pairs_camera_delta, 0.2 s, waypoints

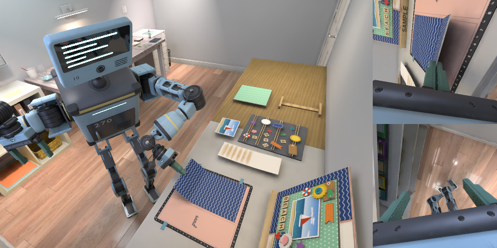R -590 132 811, 29 81 51, -96 26 14, 110. L -14 219 931, 76 65 4, -45 49 75, 2. Base. Camera 819, -7 -77 -63

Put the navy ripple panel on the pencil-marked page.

R: position x=+0 y=+0 z=+0 | L: position x=-1 y=+3 z=+3 rotation rx=-0.1 ry=+0.1 rz=-0.1 grip=+12 | base forward=+0 left=+0 turn_left=+0.0
